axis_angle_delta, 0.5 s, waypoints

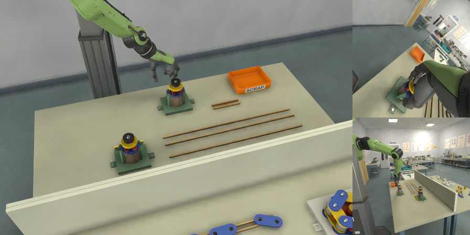R 203 -402 937, 0 -12 -99, 95 30 -4, 50, tips 15 14 125, 24 80 125, 7 78 125, -10 40 66. Base. Camera 196 -1404 1749, 4 69 -72, 100 -6 -1

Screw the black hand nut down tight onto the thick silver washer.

position: 2.7 -2.1 0.0; rotation: -0.77 -0.63 -0.10 4.4; gripper: 5.2; thumb: 0.0 0.0 0.0; index: 0.0 0.0 0.0; middle: -0.1 0.3 0.1; ring: 0.0 0.0 0.0
base: 0.0 0.0 0.0
